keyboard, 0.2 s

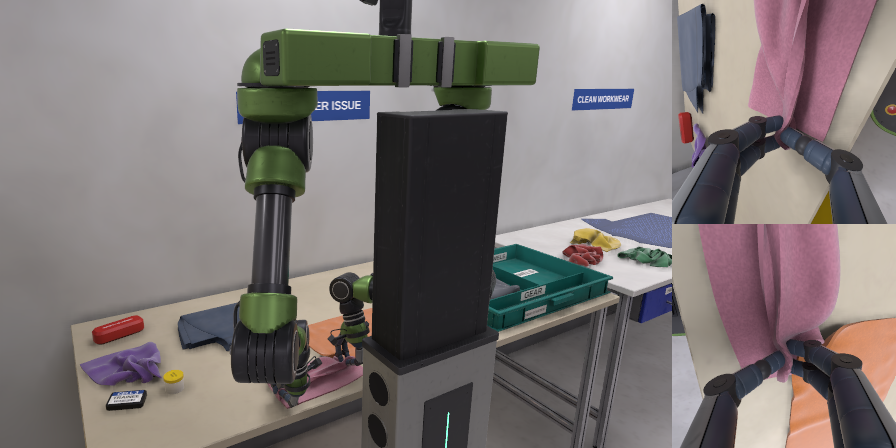R 34 779 1256, -16 95 27, -60 -31 74, 0, tips 0 -6 141, 12 10 145, -12 7 144. L -141 779 1109, -33 74 58, 50 66 -56, 0, tips 0 5 140, 12 -8 144, -12 -8 144. Base. Camera 815, 0 28 96, 100 0 0

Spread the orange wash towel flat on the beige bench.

-
